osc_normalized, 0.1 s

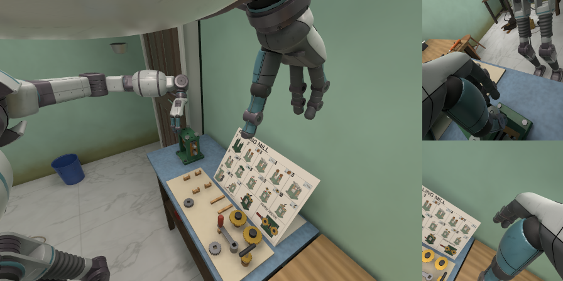R 578 -379 567, 0 0 -100, 100 0 0, 119, tips 21 -14 152, 30 130 154, 6 130 155. L 664 313 183, -2 -3 -100, 58 82 -4, 30, tips 28 -30 153, 33 -80 154, 9 -80 153. Camera 311 -566 721, 46 70 -56, 83 -55 -1

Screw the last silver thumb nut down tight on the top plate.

[0.000, 0.000, 0.000, 0.000, 0.000, 0.000, -1.00, 0.000, 0.000, 0.000, 0.000, 0.000, 0.000, 0.000, 0.000, 0.000, 0.000, 0.000, 0.000, 0.000, 0.000, 0.000, 0.69, -0.004, 0.017, 0.006, 0.000, -0.013, 0.003, 0.000, -0.015, 0.006]
